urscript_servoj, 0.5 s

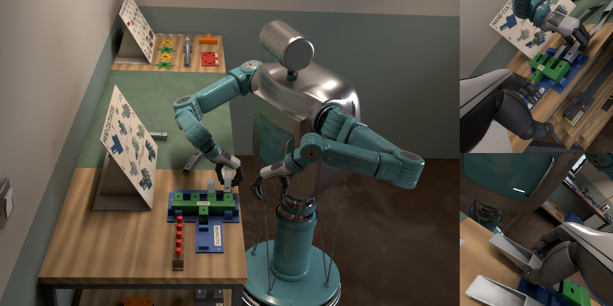R joints 85 5 -73 81 107 -92 -66, 392 53 49, -4 -6 -100, -81 58 0, 20, tips 15 28 124, 24 63 125, 6 63 125. L joints 127 90 -101 130 102 -64 -4, 408 300 142, -1 0 -100, -71 70 0, 47, tips 15 -15 124, 24 -78 125, 7 -78 125. Torso joints 219. Base. Camera 1357 1408 1137, -50 -70 -50, -83 56 5
servoj([1.4800, 0.0786, -1.2823, 1.4216, 1.8619, -1.6090, -1.1499]) # right
rq_move(202) # right
set_thumb([0.015, 0.028, 0.124]) # right
set_index([0.024, 0.063, 0.125]) # right
set_middle([0.006, 0.063, 0.125]) # right
servoj([2.2082, 1.5750, -1.7592, 2.2776, 1.7730, -1.1147, -0.0684]) # left
rq_move(129) # left
set_thumb([0.015, -0.015, 0.124]) # left
set_index([0.024, -0.078, 0.125]) # left
set_middle([0.007, -0.078, 0.125]) # left
set_torso([0.219])
set_base([0.000, 0.000, 0.0000])

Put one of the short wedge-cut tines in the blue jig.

servoj([1.4696, 0.0699, -1.2786, 1.4093, 1.8525, -1.5943, -1.1768]) # right
rq_move(241) # right
set_thumb([0.016, 0.045, 0.120]) # right
set_index([0.023, 0.056, 0.122]) # right
set_middle([0.006, 0.053, 0.121]) # right
servoj([2.2082, 1.5765, -1.7593, 2.2785, 1.7731, -1.1142, -0.0688]) # left
rq_move(128) # left
set_base([0.000, 0.000, -0.0001])
